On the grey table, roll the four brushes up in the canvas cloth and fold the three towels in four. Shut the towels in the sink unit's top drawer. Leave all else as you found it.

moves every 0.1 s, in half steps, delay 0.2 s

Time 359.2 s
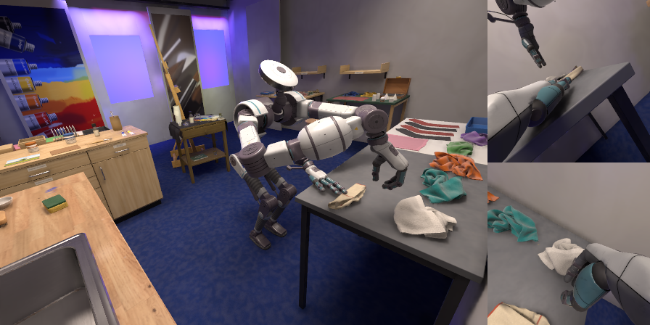C524 R629616435489596527567527431020t522538653i530578655m506578654e508593455 L593666487521590462457543579035t573372592i538323619m506310625e672587564

L513500483e508496507
L515500483e506496506
L515500483e506494506
L513500487e504494504
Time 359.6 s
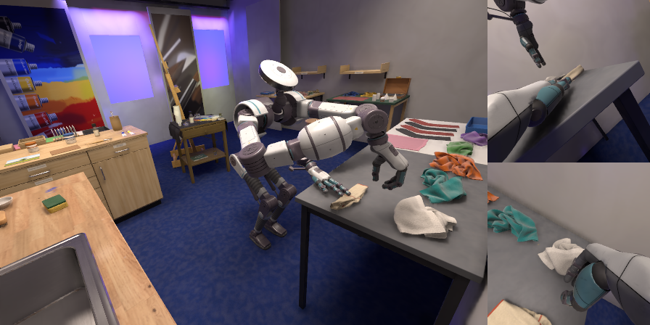C524 R629616435489596527567527431020t522538653i530578655m506578654e508593455 L596666483521590462457543579035t573372592i538323619m506309624e673585564

L511502489
L507502490
L505502492502500502500
hold
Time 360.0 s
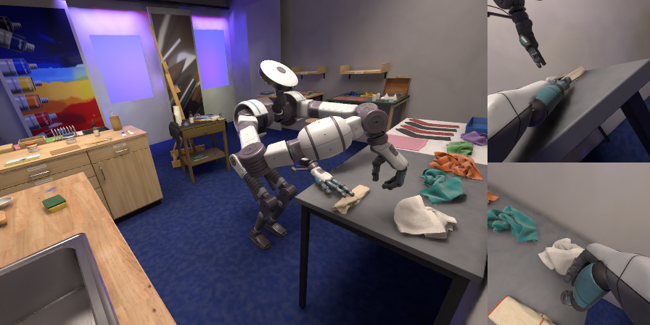C524 R629616435489596527567527431020t522538653i530578655m506578654e508593455 L598665481521590462457543579036t573372592i538323619m506309624e673585565

hold
hold
L500502500
L502502498
